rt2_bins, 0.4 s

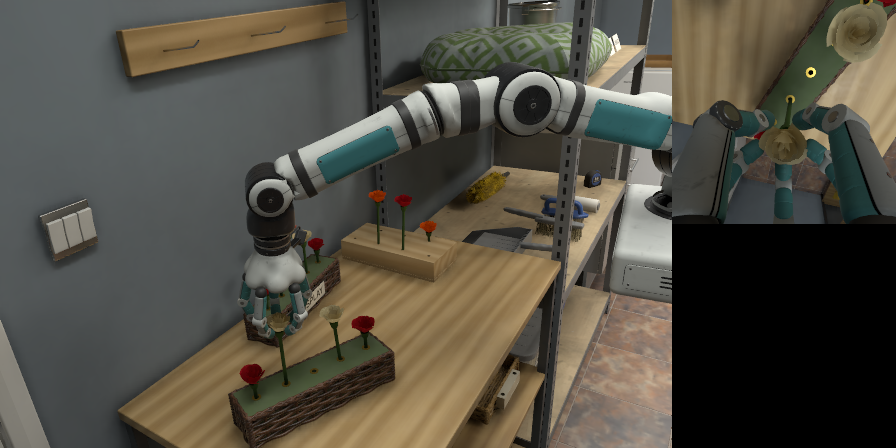R 664 440 214, 10 -3 -99, -67 74 -9, 40, tips 0 -28 146, 26 -8 147, 16 23 147, -17 23 147, -28 -9 147. Base. Camera 144 1067 744, 48 -78 -40, -87 -49 -8

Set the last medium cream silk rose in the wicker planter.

0 129 128 106 128 130 128 214 128 128 128 128 128 128 128 128 128 128 128 127 128 128 128 128 128 128
